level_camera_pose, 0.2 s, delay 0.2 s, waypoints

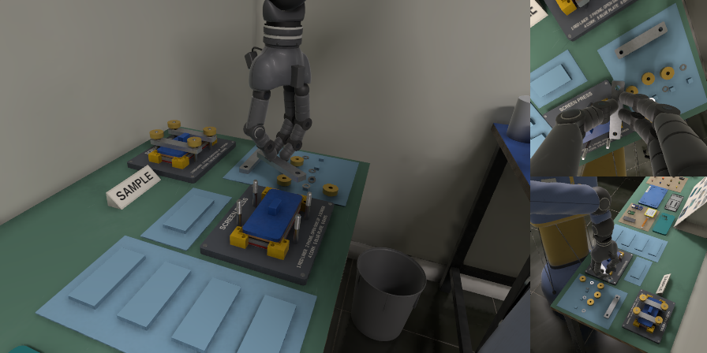R 30 262 564, 0 100 1, 80 0 60, 0, tips 0 -12 177, 15 10 178, -15 10 179. Camera 1157, 2 50 87, 100 -4 0
R507565391500600501580500560000t500500500i500500500m500500500

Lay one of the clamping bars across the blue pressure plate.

R506562375500600500539500592000t500517492i500489495m500487494
